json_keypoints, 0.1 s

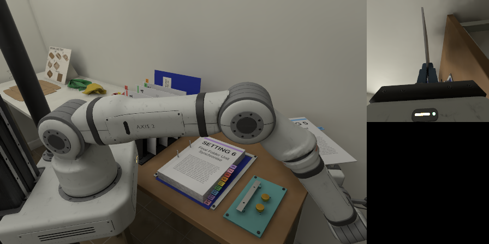R 725 -1 112, 28 96 -1, -2 0 -100, 4. Base. Camera 280 -510 609, 8 87 -49, 99 -14 -8
{"arm": {"points": [691.6, -116.6, 112.5, 725.7, -1.4, 123.4, 725.2, -1.5, 99.7]}, "base": [0.0, 0.0, 0.000]}

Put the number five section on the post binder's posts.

{"arm": {"points": [691.8, -116.6, 110.8, 725.8, -1.6, 121.9, 725.5, -1.3, 101.9]}, "base": [-9.0, 0.0, 0.000]}
